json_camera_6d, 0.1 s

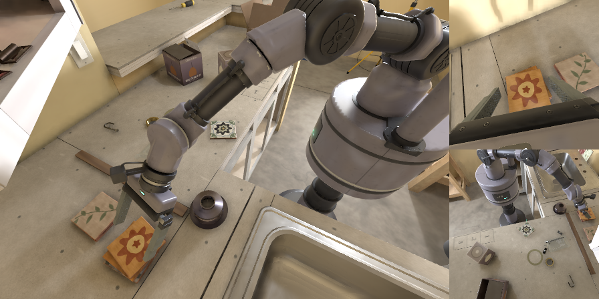R -210 200 457, -42 87 26, -77 -49 41, 110. Camera 1472, 0 -65 -76
{"arm": {"position": [-0.210, 0.200, 0.457], "rotation": [-0.490, 0.030, -0.871, -0.766, -0.491, 0.414], "gripper": 0.110}}

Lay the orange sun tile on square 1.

{"arm": {"position": [-0.211, 0.211, 0.468], "rotation": [-0.490, 0.029, -0.871, -0.766, -0.491, 0.414], "gripper": 0.110}}
